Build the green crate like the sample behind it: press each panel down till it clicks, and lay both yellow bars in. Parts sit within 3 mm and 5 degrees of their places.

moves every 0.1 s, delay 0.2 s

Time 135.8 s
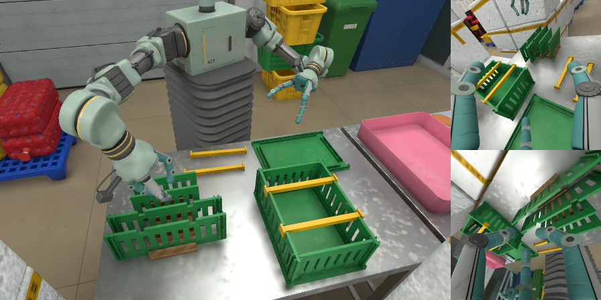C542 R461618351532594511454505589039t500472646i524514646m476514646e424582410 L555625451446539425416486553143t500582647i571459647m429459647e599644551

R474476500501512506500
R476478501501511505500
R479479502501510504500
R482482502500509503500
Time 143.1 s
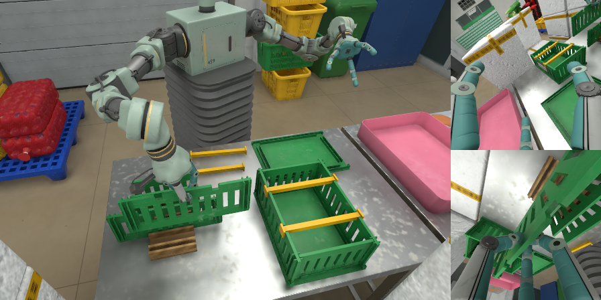C542 R481627360523597505477501597002t500488645i505505644m496505645e423589409 L611605479495529404400498505143t500582647i571459647m429459647e604631590

R573484550e541504496
R570493556
R567498560500500499500
R564499564
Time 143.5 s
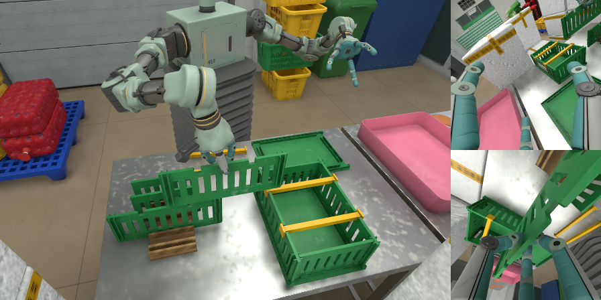C542 R505621376523597505477501597002t500488645i505505644m496505645e435588408 L611604479495529404400498505143t500582647i571459647m429459647e604631590

R562499566
R561498567
R561498567e555508507
R562498566e561508511
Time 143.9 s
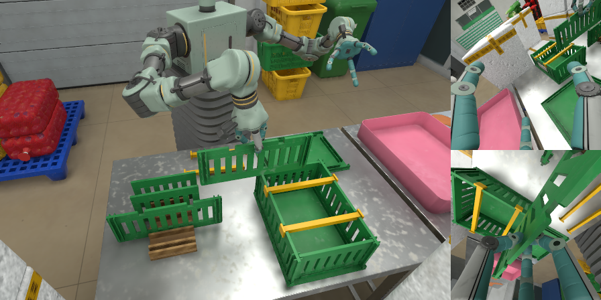C542 R525621396523597504477501597002t500488645i505505644m496505645e448592409 L611605479495529404400498505143t500582647i571459647m429459647e604631590

R564501564
R566505561
R568513556e567502524
R568524547
